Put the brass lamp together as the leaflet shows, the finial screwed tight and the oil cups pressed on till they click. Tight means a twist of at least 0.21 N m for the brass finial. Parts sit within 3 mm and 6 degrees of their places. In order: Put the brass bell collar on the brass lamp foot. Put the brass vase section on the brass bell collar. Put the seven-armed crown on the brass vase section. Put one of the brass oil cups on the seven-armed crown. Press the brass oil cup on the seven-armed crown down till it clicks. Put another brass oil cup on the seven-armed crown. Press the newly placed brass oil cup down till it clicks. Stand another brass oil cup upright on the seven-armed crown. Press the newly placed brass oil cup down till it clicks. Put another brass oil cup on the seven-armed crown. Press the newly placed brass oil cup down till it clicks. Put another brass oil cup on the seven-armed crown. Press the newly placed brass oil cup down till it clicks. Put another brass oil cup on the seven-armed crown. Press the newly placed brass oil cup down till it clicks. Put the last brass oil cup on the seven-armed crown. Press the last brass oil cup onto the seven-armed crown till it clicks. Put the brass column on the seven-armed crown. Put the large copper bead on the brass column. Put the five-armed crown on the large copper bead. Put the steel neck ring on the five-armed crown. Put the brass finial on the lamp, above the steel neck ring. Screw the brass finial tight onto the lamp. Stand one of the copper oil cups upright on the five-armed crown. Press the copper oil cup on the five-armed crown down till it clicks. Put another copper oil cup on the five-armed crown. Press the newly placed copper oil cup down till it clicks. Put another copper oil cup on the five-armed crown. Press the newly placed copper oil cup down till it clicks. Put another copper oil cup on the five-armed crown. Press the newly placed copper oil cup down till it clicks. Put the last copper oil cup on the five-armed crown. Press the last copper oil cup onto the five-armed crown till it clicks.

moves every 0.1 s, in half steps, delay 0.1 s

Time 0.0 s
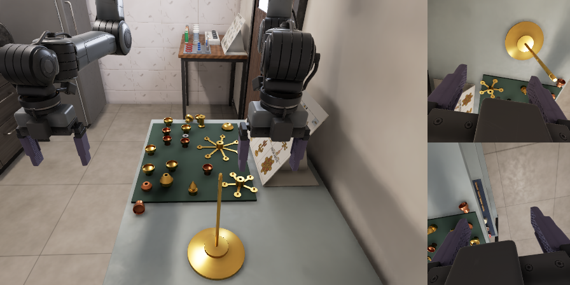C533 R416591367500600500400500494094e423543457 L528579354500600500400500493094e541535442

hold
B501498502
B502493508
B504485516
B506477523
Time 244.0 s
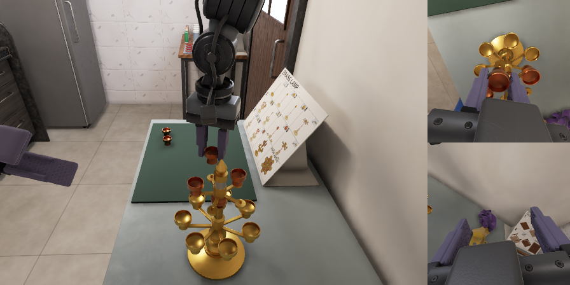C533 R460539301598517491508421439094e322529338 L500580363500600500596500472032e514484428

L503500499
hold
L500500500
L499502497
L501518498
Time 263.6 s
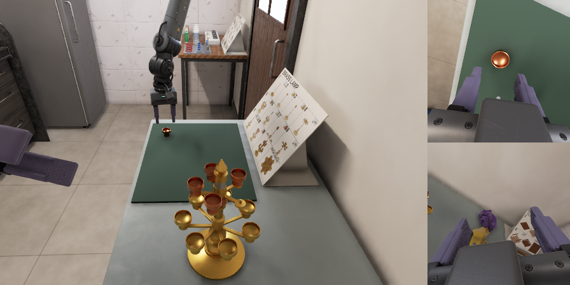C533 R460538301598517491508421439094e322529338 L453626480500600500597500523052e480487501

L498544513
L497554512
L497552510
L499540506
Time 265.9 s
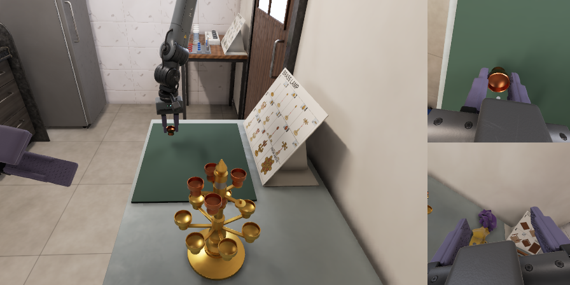C533 R460538301598517491508421439094e322529338 L462627465500600500597500524032e484490497

L547456411
L547456411
L548456414e530496474
L547456411
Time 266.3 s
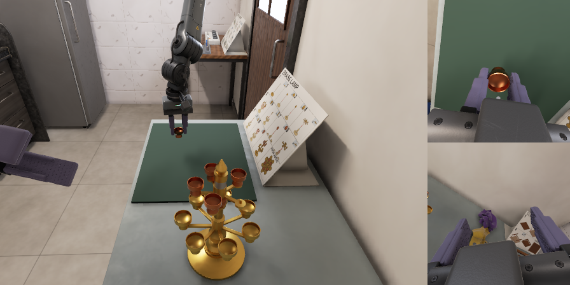C533 R460539301598517491508421439094e322529338 L472617445500600500597500524032e489488493

L547456411
L547456411
L547456411
L547456411
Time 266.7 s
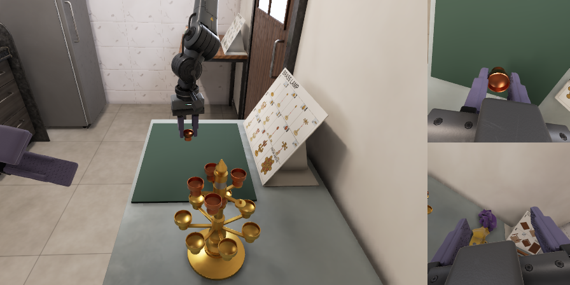C533 R460538301598517491508421439094e322529338 L484606423500600500597500524032e496490484

L546456413
L546456413
L547456411
L547456411e537496427
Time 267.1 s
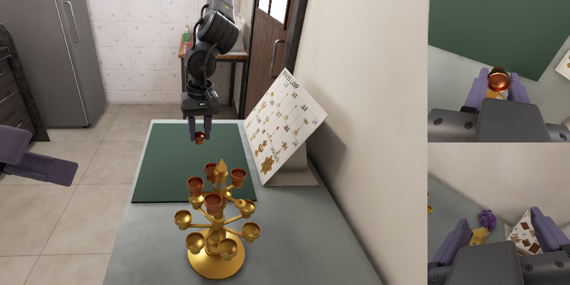C533 R460539301598517491508421439094e322529338 L493597406500600500597500524032e504492470

L545456411
L545454411
L542456412
L542456412
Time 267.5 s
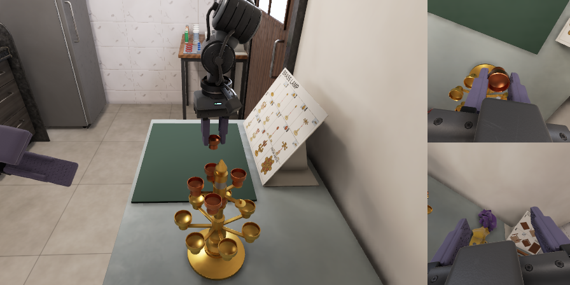C533 R460539301598517491508421439094e322528338 L503587386500600500597500524032e510490453

L541456409e526466413
L539454408e528444405
L539454408e520442407
L533456412e509452411
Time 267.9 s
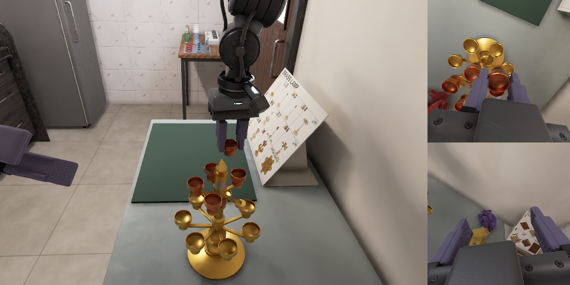C533 R460538301598517491508421439094e322528338 L512577365500600500597500524032e515481432

L526460413e499468418
L514474420e492482428
L503494433
L501520452
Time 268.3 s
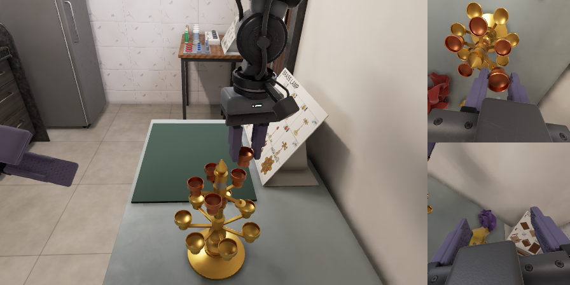C533 R460539301598517491508421439094e322529338 L515572348499600500597500524032e514476415

L499540469
L498542486498500499500
L500530496
L502514501
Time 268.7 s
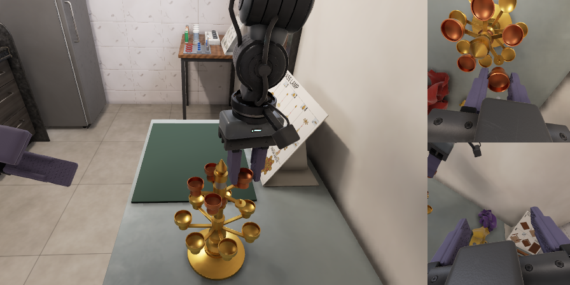C533 R460539301598517491508421439094e322529338 L515580343500600500597500524032e511480410

L500504500
hold
hold
L499518502
L499538502
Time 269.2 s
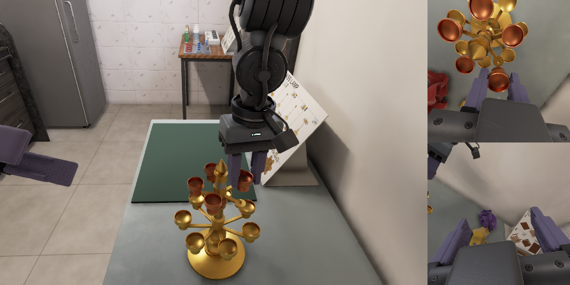C533 R460538301598517491508421439094e322529338 L515580343500600500597500524032e511482410

L497542501
L498534499
L499526502
L499516502
